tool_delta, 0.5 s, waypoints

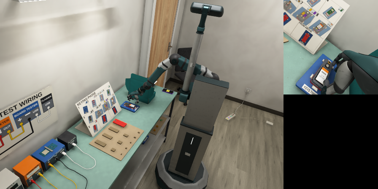R 11 1084 1510, -6 99 -13, -89 1 45, 34, tips 15 13 111, 15 81 112, 6 43 74. Base. Camera 1150, 5 55 84, 100 -9 0

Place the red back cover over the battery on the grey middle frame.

R499501499500500500556t501466505i504537499m497545537 B500500500
